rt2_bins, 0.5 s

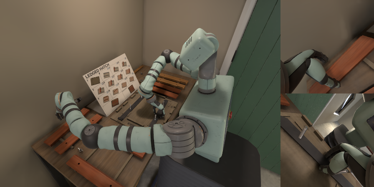R 315 -93 23, 1 1 -100, -100 -8 -1, 25, tips 13 21 104, 18 58 105, 4 59 105. L 734 273 65, -12 -1 -99, -99 -9 12, 70, tips 12 2 104, 18 -81 105, 3 -80 105. Base. Camera 57 564 713, 41 -68 -60, -85 -52 1

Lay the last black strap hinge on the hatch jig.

0 122 127 169 126 130 115 224 128 128 128 128 128 128 128 128 128 128 128 128 128 128 128 33 128 128 128 128 128 128 128 128 128 128 128 128
